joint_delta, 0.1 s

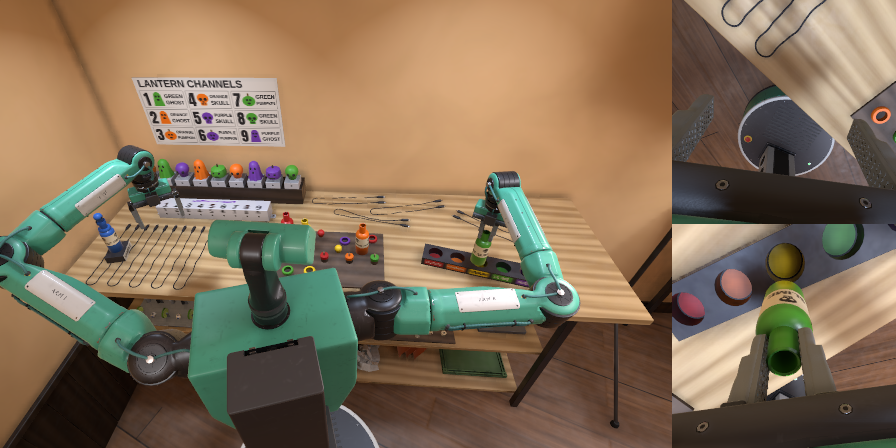R joints 84 105 -69 96 -86 105 -143, 336 -712 191, -1 1 -100, -71 -70 0, 24. L joints 127 52 -106 98 -66 100 -118, 558 308 302, 0 0 -100, 30 -96 0, 110. Torso joints 549. Base. Camera -415 -48 1010, 74 -15 -65, -22 -97 -2

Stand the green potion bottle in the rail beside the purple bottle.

R526496466413465491439476 L497502498504497495501500 T505 B500500500
